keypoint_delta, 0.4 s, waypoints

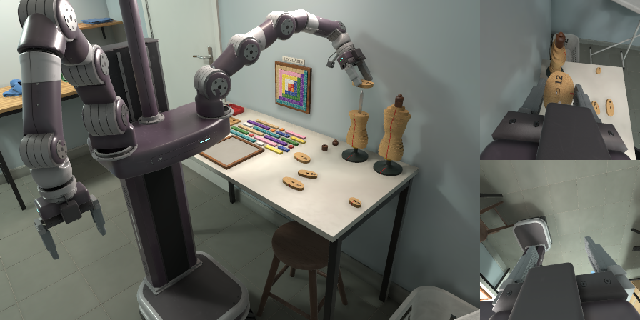R -391 508 584, 0 100 0, -74 0 -67, 94. L 448 419 1314, 40 74 -54, -81 0 -59, 56. Base. Camera 1514, -3 49 87, 100 6 0

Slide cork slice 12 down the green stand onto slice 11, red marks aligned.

R500500500500500500500500500 L500514500508499506491499494 B500500500
